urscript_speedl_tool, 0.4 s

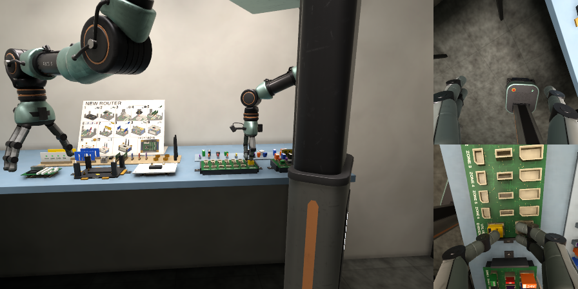R 132 281 1040, -1 100 -2, -6 2 100, 25, tips 0 -18 141, 12 24 147, -12 24 147. L -459 178 673, 0 100 0, 49 0 87, 126, tips 0 75 145, 12 -74 147, -12 -74 147. Base. Camera 334, 0 21 98, 100 1 0

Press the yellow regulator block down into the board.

speedl(in_tool([-0.008, 0.003, 0.000, 0.00, 0.00, 0.00]), a=5) # right
rq_move(161) # right
set_thumb([0.000, -0.015, 0.004]) # right
set_index([0.000, 0.000, 0.000]) # right
set_middle([0.000, 0.000, 0.000]) # right
speedl(in_tool([0.000, 0.000, 0.000, 0.00, 0.00, 0.00]), a=5) # left
rq_move(0) # left
set_thumb([0.000, 0.000, 0.000]) # left
set_index([0.000, 0.000, 0.000]) # left
set_middle([0.000, 0.000, 0.000]) # left
set_base([0.000, 0.000, 0.000])
